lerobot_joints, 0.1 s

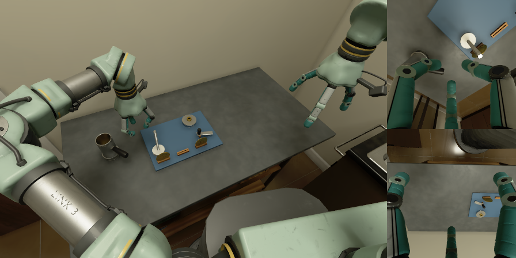R joints 116 43 -78 112 -113 139 126, 384 -199 333, -1 0 -100, 22 98 0, 142, tips 0 -82 147, 71 41 147, -71 41 147. L joints 116 50 -115 96 -106 101 -79, 507 320 178, 1 0 -100, 1 -100 0, 41, tips 0 28 146, 25 -14 146, -25 -15 146. Torso joints 392. Base. Camera 63 215 697, 61 -13 -78, -17 -99 4
{"right_j1.pos": 116.2, "right_j2.pos": 43.2, "right_j3.pos": -78.2, "right_j4.pos": 112.5, "right_j5.pos": -112.6, "right_j6.pos": 139.1, "right_j7.pos": 125.9, "right_grip.pos": 100, "right_thumb_x.pos": 0.0, "right_thumb_y.pos": -81.9, "right_thumb_z.pos": 146.7, "right_index_x.pos": 70.7, "right_index_y.pos": 40.8, "right_index_z.pos": 146.7, "right_middle_x.pos": -70.7, "right_middle_y.pos": 40.8, "right_middle_z.pos": 146.7, "left_j1.pos": 116.2, "left_j2.pos": 50.4, "left_j3.pos": -115.0, "left_j4.pos": 96.4, "left_j5.pos": -106.0, "left_j6.pos": 100.9, "left_j7.pos": -79.2, "left_grip.pos": 29, "left_thumb_x.pos": 0.0, "left_thumb_y.pos": 28.2, "left_thumb_z.pos": 146.2, "left_index_x.pos": 24.6, "left_index_y.pos": -14.0, "left_index_z.pos": 146.2, "left_middle_x.pos": -25.0, "left_middle_y.pos": -14.5, "left_middle_z.pos": 146.2, "t1.pos": 391.9, "forward.pos": 0.0, "left.pos": 0.0, "turn_left.pos": 0.0}

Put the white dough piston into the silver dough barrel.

{"right_j1.pos": 116.2, "right_j2.pos": 43.2, "right_j3.pos": -78.2, "right_j4.pos": 112.5, "right_j5.pos": -112.6, "right_j6.pos": 139.1, "right_j7.pos": 125.9, "right_grip.pos": 100, "right_thumb_x.pos": 0.0, "right_thumb_y.pos": -81.8, "right_thumb_z.pos": 146.7, "right_index_x.pos": 70.7, "right_index_y.pos": 40.8, "right_index_z.pos": 146.8, "right_middle_x.pos": -70.7, "right_middle_y.pos": 40.8, "right_middle_z.pos": 146.8, "left_j1.pos": 114.1, "left_j2.pos": 46.4, "left_j3.pos": -111.1, "left_j4.pos": 99.9, "left_j5.pos": -105.9, "left_j6.pos": 101.5, "left_j7.pos": -56.1, "left_grip.pos": 15, "left_thumb_x.pos": 0.0, "left_thumb_y.pos": 23.6, "left_thumb_z.pos": 144.7, "left_index_x.pos": 17.8, "left_index_y.pos": -10.2, "left_index_z.pos": 143.3, "left_middle_x.pos": -17.7, "left_middle_y.pos": -10.4, "left_middle_z.pos": 143.3, "t1.pos": 391.8, "forward.pos": 0.0, "left.pos": 0.1, "turn_left.pos": 0.0}
